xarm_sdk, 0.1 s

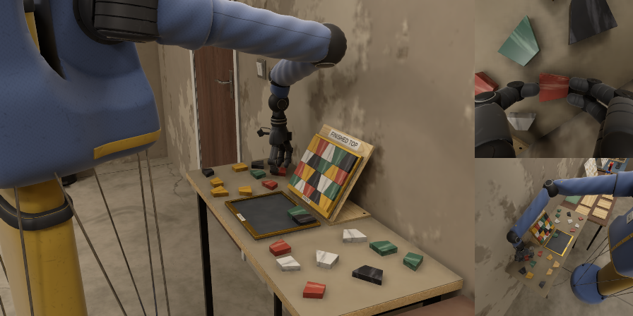R 798 66 17, 0 0 -100, 91 42 0, 47, tips 0 -35 159, 15 34 160, -15 34 160. Base. Camera -412 -1162 669, 60 73 -33, 76 -64 -4
arm.set_servo_cartesian([798.1, 65.8, 17.1, -179.9, 0.1, 114.7])
arm.set_gripper_position(262)
arm.move_thumb(0.0, -35.4, 159.0)
arm.move_index(15.2, 34.0, 159.7)
arm.move_middle(-15.2, 34.1, 160.1)
base.move(0.0, 0.0, 0.0)

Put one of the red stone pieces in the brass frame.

arm.set_servo_cartesian([797.8, 66.8, 11.9, -180.0, 0.0, 114.6])
arm.set_gripper_position(165)
arm.move_thumb(0.0, -31.7, 158.1)
arm.move_index(15.2, 29.3, 159.7)
arm.move_middle(-15.2, 29.5, 160.1)
